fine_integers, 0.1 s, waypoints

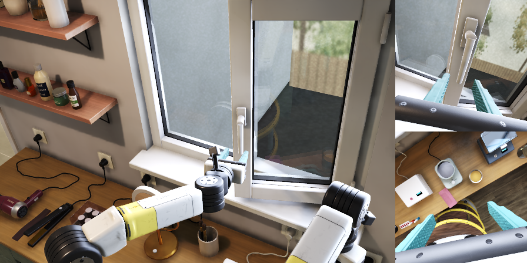R 495 -155 1322, 0 0 -100, 0 -100 0, 110. L 621 271 1384, 84 46 -30, 49 -87 0, 49. Camera -65 -412 2219, 50 62 -61, 74 -67 -8
49451,-15522,132237,31414,0,-32,11000,62129,27112,138390,-22425,-5826,-16510,4941

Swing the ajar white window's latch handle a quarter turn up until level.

49467,-15500,132243,31415,1,-17,11000,66823,29693,136742,-22429,-5831,-16505,4941
